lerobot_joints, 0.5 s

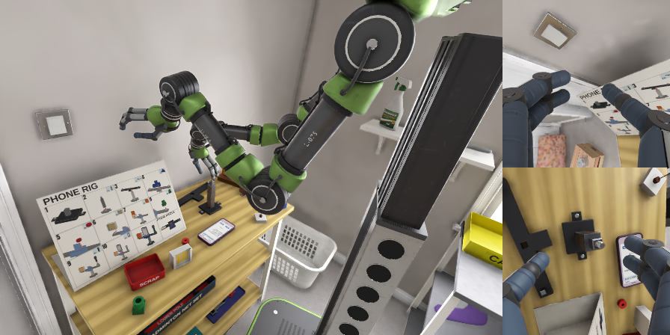R joints -19 28 60 -26 -74 -147, 597 -102 185, -30 -18 -93, -93 29 24, 81, tips 0 -50 146, 12 48 147, -12 48 147. L joints 0 14 117 14 -101 39, 670 223 461, 87 19 -46, -28 -59 -76, 34, tips 0 26 145, 12 -25 146, -12 -25 146. Torso joints 816. Base. Camera 70 772 776, 31 -83 -47, -90 -41 13
{"right_j1.pos": -19.1, "right_j2.pos": 27.5, "right_j3.pos": 60.2, "right_j4.pos": -26.4, "right_j5.pos": -74.3, "right_j6.pos": -146.5, "right_grip.pos": 64, "right_thumb_x.pos": 0.0, "right_thumb_y.pos": -50.0, "right_thumb_z.pos": 146.0, "right_index_x.pos": 11.5, "right_index_y.pos": 48.3, "right_index_z.pos": 146.8, "right_middle_x.pos": -11.5, "right_middle_y.pos": 48.4, "right_middle_z.pos": 146.7, "left_j1.pos": 0.1, "left_j2.pos": 14.4, "left_j3.pos": 116.5, "left_j4.pos": 13.7, "left_j5.pos": -100.6, "left_j6.pos": 38.5, "left_grip.pos": 27, "left_thumb_x.pos": 0.0, "left_thumb_y.pos": 25.8, "left_thumb_z.pos": 145.2, "left_index_x.pos": 11.5, "left_index_y.pos": -25.1, "left_index_z.pos": 146.4, "left_middle_x.pos": -11.5, "left_middle_y.pos": -25.1, "left_middle_z.pos": 146.4, "t1.pos": 815.7, "forward.pos": 0.0, "left.pos": 0.0, "turn_left.pos": 0.0}

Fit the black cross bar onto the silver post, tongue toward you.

{"right_j1.pos": -10.1, "right_j2.pos": 27.3, "right_j3.pos": 54.0, "right_j4.pos": -14.6, "right_j5.pos": -45.4, "right_j6.pos": -156.7, "right_grip.pos": 69, "right_thumb_x.pos": 0.0, "right_thumb_y.pos": -52.8, "right_thumb_z.pos": 145.8, "right_index_x.pos": 11.5, "right_index_y.pos": 50.5, "right_index_z.pos": 146.5, "right_middle_x.pos": -11.5, "right_middle_y.pos": 50.6, "right_middle_z.pos": 146.4, "left_j1.pos": 0.1, "left_j2.pos": 14.3, "left_j3.pos": 116.8, "left_j4.pos": 13.7, "left_j5.pos": -100.7, "left_j6.pos": 38.5, "left_grip.pos": 27, "left_thumb_x.pos": 0.0, "left_thumb_y.pos": 25.9, "left_thumb_z.pos": 145.2, "left_index_x.pos": 11.5, "left_index_y.pos": -25.0, "left_index_z.pos": 146.5, "left_middle_x.pos": -11.5, "left_middle_y.pos": -25.0, "left_middle_z.pos": 146.5, "t1.pos": 815.8, "forward.pos": 0.1, "left.pos": -0.1, "turn_left.pos": 0.0}
